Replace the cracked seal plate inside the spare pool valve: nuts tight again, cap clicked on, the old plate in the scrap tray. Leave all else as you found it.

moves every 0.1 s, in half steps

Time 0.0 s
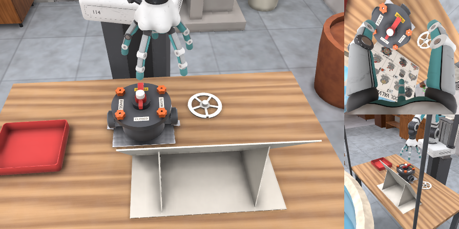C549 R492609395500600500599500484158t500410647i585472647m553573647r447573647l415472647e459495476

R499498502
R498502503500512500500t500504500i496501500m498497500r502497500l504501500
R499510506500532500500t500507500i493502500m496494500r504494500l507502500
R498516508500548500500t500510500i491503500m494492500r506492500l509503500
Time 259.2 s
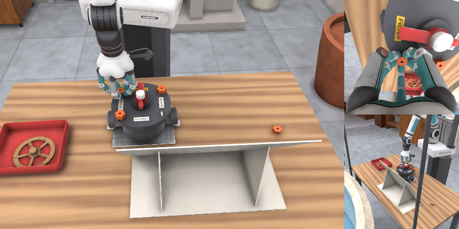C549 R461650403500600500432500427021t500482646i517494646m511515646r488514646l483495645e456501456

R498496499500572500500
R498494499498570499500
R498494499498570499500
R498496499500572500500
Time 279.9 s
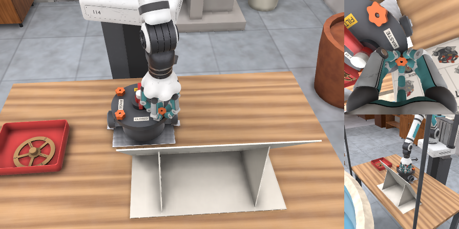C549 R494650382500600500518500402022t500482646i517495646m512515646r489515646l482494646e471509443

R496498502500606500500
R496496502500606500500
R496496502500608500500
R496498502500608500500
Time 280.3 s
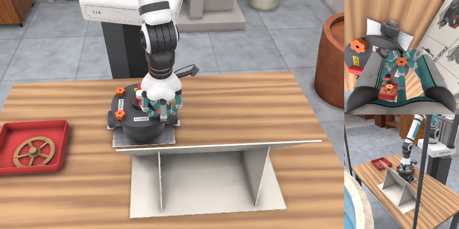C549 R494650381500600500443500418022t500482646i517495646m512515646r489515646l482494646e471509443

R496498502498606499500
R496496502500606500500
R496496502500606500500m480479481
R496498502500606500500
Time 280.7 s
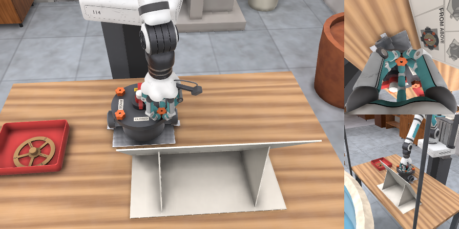C549 R494650381500600500402500481022t500482646i517495646m511515646r489515646l482494646e471509443

R496498502500606500500
R498498503500602500500t500514492i480504488m486485488r511483488l520509487
R498498503500586500500t500504498i494501497m496495497r504495497l506503497
R498496503500564500500t500499500i501500500m501500500r500501500l499500500
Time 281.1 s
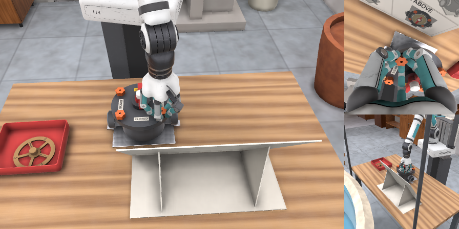C549 R494650381500600500414500551023t500481646i517495646m512515646r488516646l481494646e471509443

R498496503500536500500
R498494503500506500500t500500499m500501500r499500500
R498492503500474500500t500500499i500500499r499500499l500500499
R498492503500446500500t500498499i502499499m501503499r498502499l497499499
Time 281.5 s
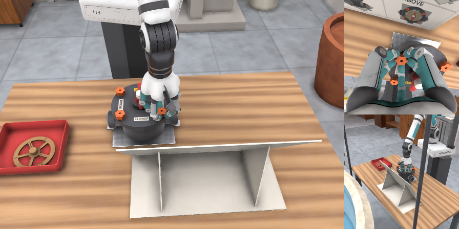C549 R494649382500600500418500557027t500479646i520494647m513517647r488517646l480493647e471509444

R498494503500420500500t500495500i506498499m503504499r497504500l495499499
R499496502500404500500t500494500i507497499m503504500r497504501l495499500
R499498502500396500500t500496501i505498500l497499501
R499498502500394500500i502499501l499500501
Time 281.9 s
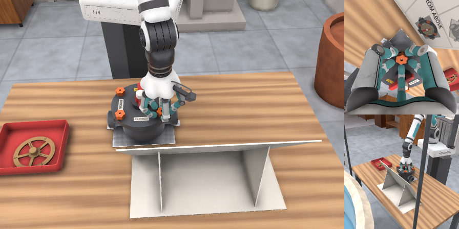C549 R494649382500600500400500495036t500473646i526492646m515520646r485520646l475492646e471509444

R499498502500394500500
R499498502498394499500t500501500i499500500
R499498502500394500500
R499498502500394500500
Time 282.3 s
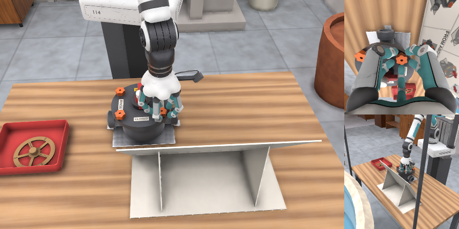C549 R494649382500600500433500426036t500474647i526491646m516521646r485521646l475492647e471508444

R499498502500394500500
R496498502500394500500
R496498502500394500500r500501500
R499498502500394500500
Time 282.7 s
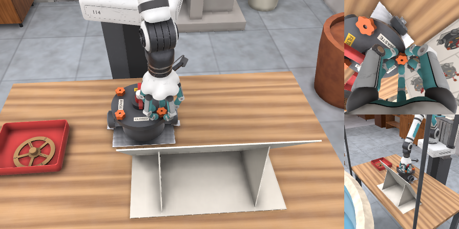C549 R494649382500600500504500400036t500474647i526491646m516521646r485521646l475492647e470508444

R499498502500394500500
R499498502500394500500
R499498502500394500500
R499498502500394500500
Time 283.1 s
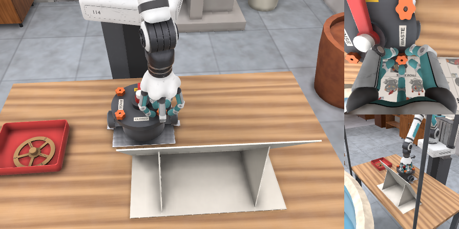C549 R494649381500600500573500432037t500474647i526491646m516521646r485522646l475492647e470509444

R499498502500392500500
R499498502498392499500
R498498503498394499500
R498496503499394502500
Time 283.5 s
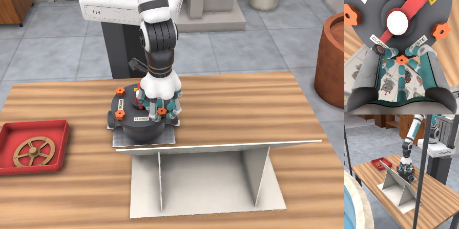C549 R494649382501600500600499504037t500474647i526491646m516521646r485522646l475492647e470508444

R499498502499394502500
R499498502500394500500
R499498502500394500500
R499500502500394500500
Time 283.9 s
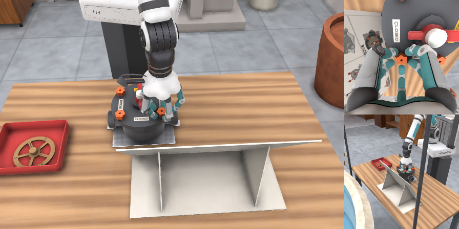C549 R494649381500600500568500573037t500474647i526491646m516521646r485522646l475492647e471509444

R499502502500396500500t500501500m499500500r500499500l501500500
R498504503500410500500t500505500i496501500m497497500r502497500l505502500
R498502503498428499500t500508500i493502500m495494500r504494500l508503500
R498500503498456499500t500505500i490503500m494492500r506492500l505502500
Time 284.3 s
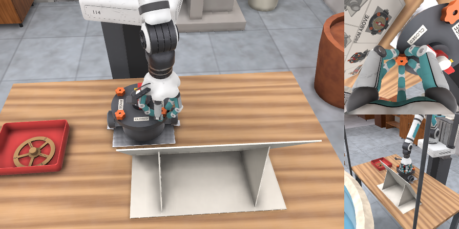C549 R494650382500600500508500600030t500478647i523492647m514519647r486519647l478493647e471509443

R499498502t500503500i496502500m497496500r503496500l506502500
Rt500500499i495502500m500500499l501500500
R499500502500500500500t500508496i492503495m495492495r506493495l510503495
Rt500516491i481506488m488482487r512483488l520507487
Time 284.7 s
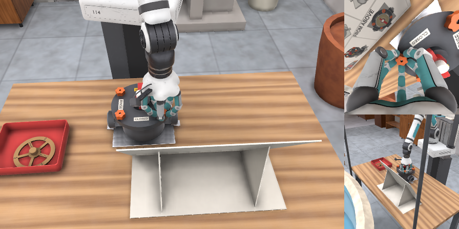C549 R494650382500600499501501600025t500479647i519494647m512517647r488516647l481494647e471509443

R499498502500502500500t500522487i472509480m482474480r517476480l528510480
R499498502500520500500
R499496502500546500500t500521488
R498496503500572500500
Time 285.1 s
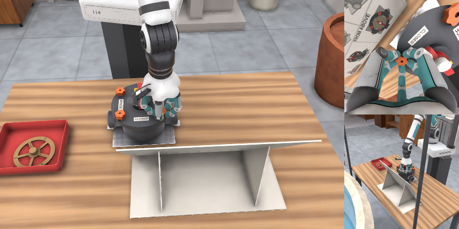C549 R494650381500600500517500599022t500481646i518494646m510516646r490515646l483494646e471509443

R498496503500592500500m484475481
R498496503500604500500
R498496503500606500500
R498496503500606500500
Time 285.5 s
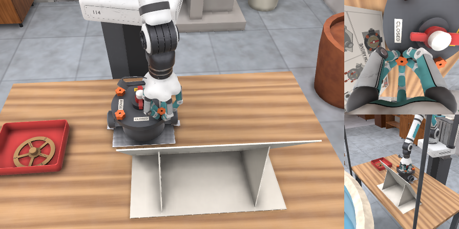C549 R494650381500600500578500563022t500481646i518494646m511516646r490515646l483494646e471509443

R498498503500606500500
R498498503500608500500
R498496503498608499500
R499496502498606499500
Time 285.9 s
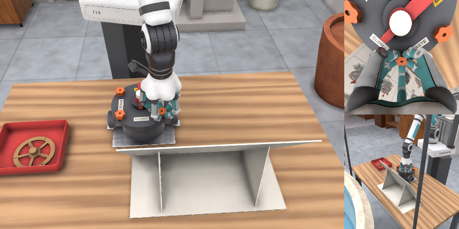C549 R494650381500600500599500489022t500481646i518494646m511516646r490515646l483494646e471509443

R499498502501606498500
R499498502501606498500
R501496503500606500500
R501496503500606500500
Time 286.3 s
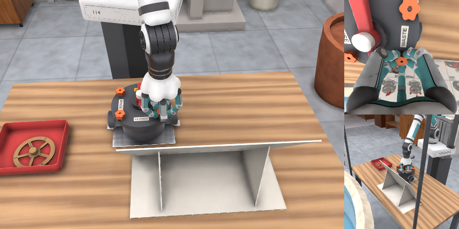C549 R494650381500600500564500423022t500481646i517494646m510516646r490515646l483494646e471509443

R499498502498606499500
R499498502498606499500i473510481m485475481r515476482
R499496502500606500500
R499498502500608500500
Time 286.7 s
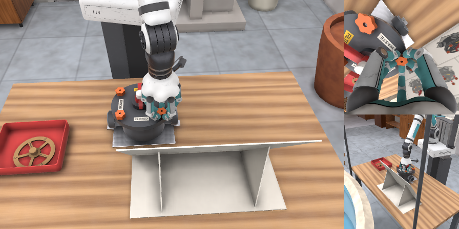C549 R494650382500600500501500400022t500481646i518494646m511516646r490515646l483494646e471509443

R499498502498608499500
R499496502498606499500
R499498502500606500500
R499498502500606500500
